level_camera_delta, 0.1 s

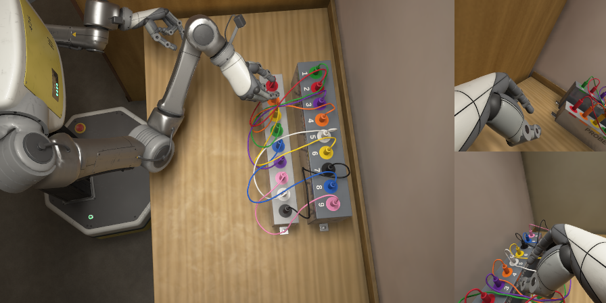R 110 1159 462, 72 69 9, 18 -5 -98, 15, tips 15 29 134, 17 72 136, 7 47 80, -11 43 71. L -152 1299 659, 66 50 -56, -65 0 -76, 12, tips 15 -30 134, 17 -71 135, 7 -47 80, -11 -44 71. Base. Camera 1460, -1 97 24, 100 1 0

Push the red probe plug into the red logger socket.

R490498495499501500501t500500500i500500500m500500500r500500500 L500500500500500500499t500499500i500500500m500500500r500500500 B500500500
